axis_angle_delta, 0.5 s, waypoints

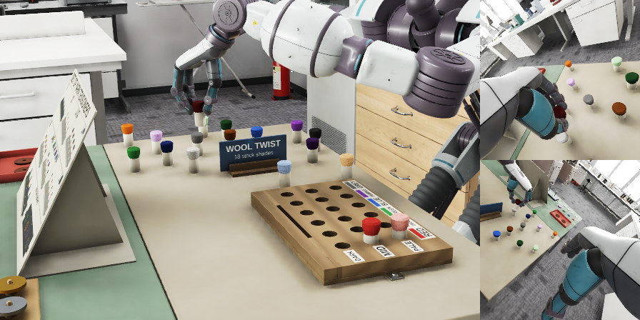R 470 -364 1157, 0 0 -100, 100 0 0, 119, tips 21 -14 152, 30 130 154, 6 130 155. L 820 -68 996, 1 -1 -100, -48 88 -1, 17, tips 22 -39 153, 34 -76 155, 8 -76 155. Base. Camera 1621 1328 1366, -52 -80 -30, -83 55 -4

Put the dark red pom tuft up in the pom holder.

right position: 0.0 0.0 0.0; rotation: -0.89 0.45 -0.10 0.1; thumb: 0.0 0.0 0.0; index: 0.0 0.0 0.0; middle: 0.0 0.0 0.0
left position: 3.0 20.3 0.1; rotation: 0.53 0.85 -0.03 0.4; gripper: 0.2; thumb: 0.1 -0.9 -0.2; index: -0.1 0.4 -0.1; middle: 0.0 0.4 -0.2
base: 0.0 0.0 0.0
